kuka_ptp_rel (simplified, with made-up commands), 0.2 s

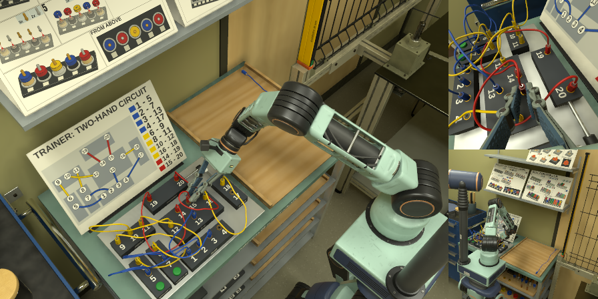R joints -34 54 -32 107 96 65 34, 523 266 76, 10 70 -70, 99 -12 2, 13. Torso joints 387. Base. Camera -25 697 1208, 42 -44 -80, -71 -71 1

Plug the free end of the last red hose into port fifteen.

PTP_REL {A1 0.25, A2 0.69, A3 0.34, A4 -0.34, A5 0.38, A6 -0.10, A7 -0.37}
GRIP(0.2)
